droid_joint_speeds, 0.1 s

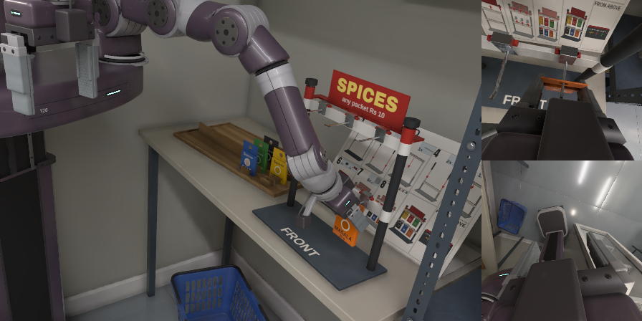R joints 0 0 -6 140 1 46 0, 299 -187 418, 0 1 -100, 0 -100 -1, 94. L joints -5 84 -3 66 103 -41 -50, 634 280 124, 35 61 -71, 86 -50 -1, 66. Torso joints 861. Base. Camera 767 -573 601, -40 82 -41, 88 47 10

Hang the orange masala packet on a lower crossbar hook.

[0.00, 0.00, 0.00, 0.00, 0.00, 0.00, 0.00, 0.00, 0.01, 0.06, 0.00, -0.05, -0.02, 0.01, 0.01, 0.34, 0.000, 0.000, 0.000, 0.00]
